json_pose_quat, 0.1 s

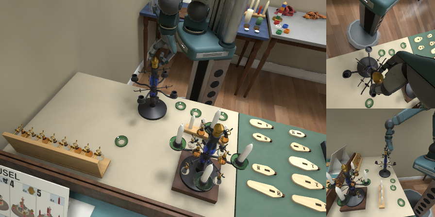R 363 345 296, 60 0 -80, -80 0 -60, 22, tips 15 21 124, 15 73 126, 7 43 74. Base. Camera 539 1039 785, -21 -64 -73, -97 23 8
{"arm": {"position": [0.363, 0.345, 0.296], "rotation": [0.225, -0.670, 0.671, -0.225], "gripper": 0.022, "thumb": [0.015, 0.021, 0.124], "index": [0.015, 0.073, 0.126], "middle": [0.007, 0.043, 0.074]}, "base": [0.000, 0.000, 0.000]}

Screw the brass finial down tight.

{"arm": {"position": [0.364, 0.343, 0.296], "rotation": [0.270, -0.806, 0.500, -0.167], "index": [0.015, 0.072, 0.126], "middle": [0.006, 0.044, 0.073]}}
